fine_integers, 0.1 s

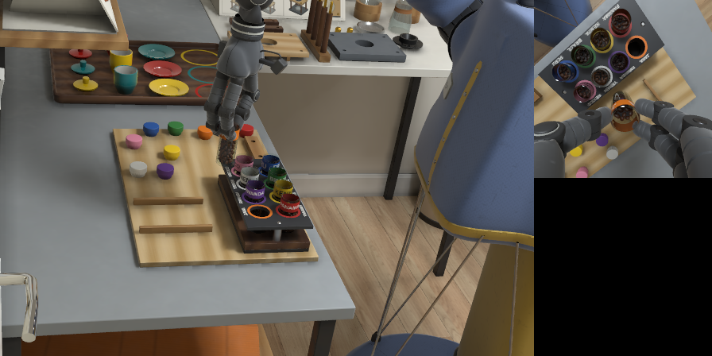R 629 190 207, 4 6 -100, 52 85 7, 26, tips 0 -25 176, 15 24 178, -15 23 178. Base. Camera 727 1701 960, -10 -86 -49, -99 4 13
62865,19023,20702,8450,29959,1036,2551,0,-2453,17563,1517,2376,17775,-1517,2320,17753,0,0,0

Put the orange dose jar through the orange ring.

59172,23056,21293,8457,30022,1087,1060,0,-1177,17095,1517,1373,17447,-1517,1392,17466,-1,8,1
